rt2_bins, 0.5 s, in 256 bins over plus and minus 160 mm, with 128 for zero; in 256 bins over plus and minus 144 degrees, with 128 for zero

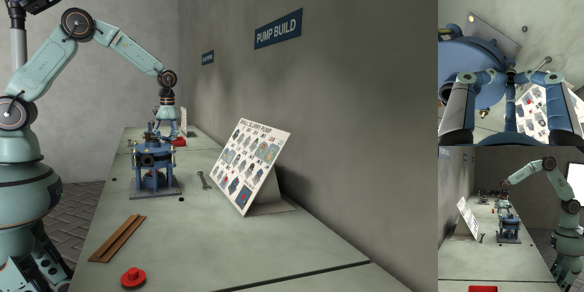R 519 38 1030, 0 0 -100, 100 3 0, 12, tips 0 -14 132, 12 7 132, -12 6 132. Base. Camera 412 -1108 1258, 27 94 -22, 96 -27 1

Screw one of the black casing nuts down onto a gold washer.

0 128 128 128 128 128 73 255 128 128 128 128 128 128 128 128 128 128 128 128
